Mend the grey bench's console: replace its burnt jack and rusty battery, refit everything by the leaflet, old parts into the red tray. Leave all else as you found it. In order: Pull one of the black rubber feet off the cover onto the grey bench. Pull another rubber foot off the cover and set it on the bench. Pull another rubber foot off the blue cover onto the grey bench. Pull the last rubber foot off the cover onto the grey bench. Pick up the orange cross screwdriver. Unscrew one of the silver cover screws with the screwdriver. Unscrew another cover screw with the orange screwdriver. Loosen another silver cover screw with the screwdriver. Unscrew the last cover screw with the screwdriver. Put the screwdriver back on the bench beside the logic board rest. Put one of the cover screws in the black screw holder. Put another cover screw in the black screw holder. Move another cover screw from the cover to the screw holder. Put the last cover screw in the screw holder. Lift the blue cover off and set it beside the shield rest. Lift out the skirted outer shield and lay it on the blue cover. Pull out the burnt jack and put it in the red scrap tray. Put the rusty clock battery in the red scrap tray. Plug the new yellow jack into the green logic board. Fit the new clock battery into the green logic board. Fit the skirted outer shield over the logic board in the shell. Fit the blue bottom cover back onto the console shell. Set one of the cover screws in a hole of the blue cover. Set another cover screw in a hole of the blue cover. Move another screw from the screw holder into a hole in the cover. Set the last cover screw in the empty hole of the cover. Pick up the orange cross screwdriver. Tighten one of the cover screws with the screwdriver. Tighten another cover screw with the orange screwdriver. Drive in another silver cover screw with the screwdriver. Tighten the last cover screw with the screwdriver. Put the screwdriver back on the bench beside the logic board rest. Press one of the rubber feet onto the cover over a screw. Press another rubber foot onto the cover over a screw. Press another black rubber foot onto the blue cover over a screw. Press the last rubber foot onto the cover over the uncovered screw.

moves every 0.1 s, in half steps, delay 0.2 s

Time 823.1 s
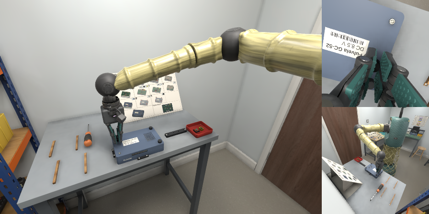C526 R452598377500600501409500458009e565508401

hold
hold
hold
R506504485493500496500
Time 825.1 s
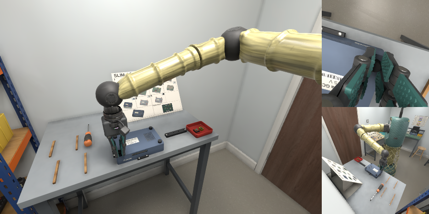C526 R457601364500600500409500458012e566507401

R499492502
R493486512e502504501
R487486525e500504500
R482494538
R479496543
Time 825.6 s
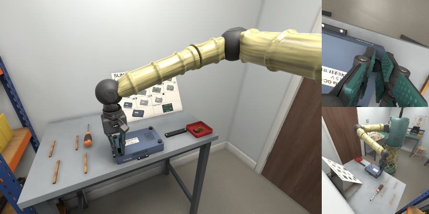C526 R456599367500600500409500458012e566508401

R487496529
R495500509502500501500
hold
hold
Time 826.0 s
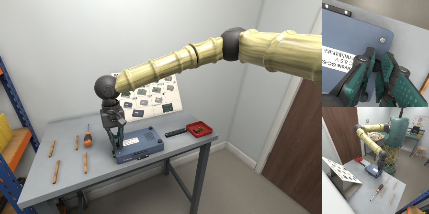C526 R453598373500600500409500458012e565508401

R508504484493500496500
R513506471486500492500
R514508469483500493500
R512508473483500493500
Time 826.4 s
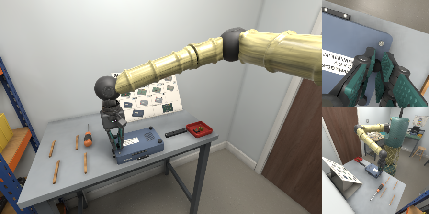C526 R455599370503600495409500458012e565509401

R509508480489500494500
R506504485
R504502488
R504502493502500501500
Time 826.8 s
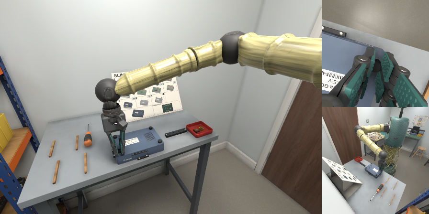C526 R457601365506599488409500458012e565511401

R503502495509500505500
R503504495514500508500
R500504496516500508500
R500504496514500508500
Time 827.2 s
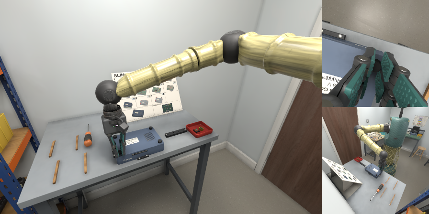C526 R457601365503600494409500458012e566509401

hold
hold
hold
R499508497
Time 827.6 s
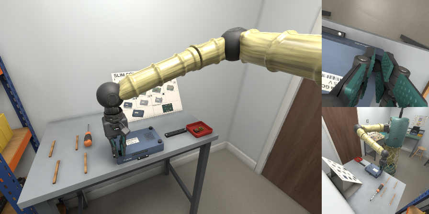C526 R458601364500600500409500458012e566508401

R499514497
R499522497500500500500
R501528498
R501530498
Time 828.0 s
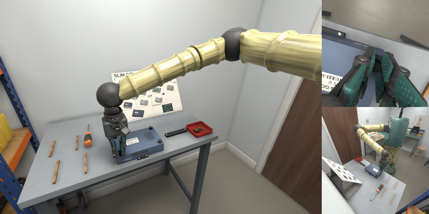C526 R458602364500600500409500458012e566508401

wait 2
R501520498
R501510498
R501504498
R501500498
